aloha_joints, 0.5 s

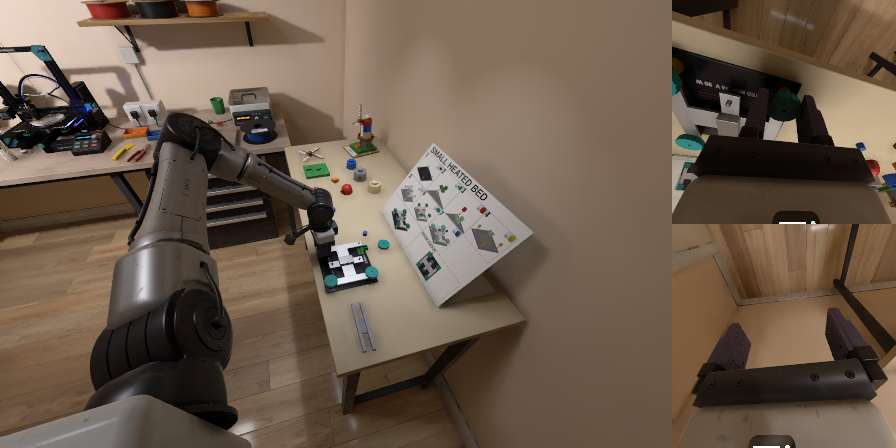R joints 69 38 -78 134 77 -101 92, 351 -121 937, 0 0 -100, -1 100 0, 94. L joints 20 101 -58 108 89 -52 14, 296 590 839, 0 0 -100, -6 100 0, 37. Torso joints 389. Base. Head 73 45. Camera 184 78 1462, 21 68 -70, 96 -29 0
[0.349, 1.761, -1.006, 1.878, 1.562, -0.902, 0.243, 0.39, 1.196, 0.670, -1.359, 2.334, 1.338, -1.755, 1.601, 1.00, 0.389, 0.000, 0.000, 0.000, 1.272, 0.780]

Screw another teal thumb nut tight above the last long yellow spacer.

[0.352, 1.760, -1.007, 1.880, 1.554, -0.906, -0.859, 0.00, 1.196, 0.670, -1.358, 2.335, 1.338, -1.755, 1.602, 1.00, 0.389, 0.000, 0.000, 0.000, 1.271, 0.780]
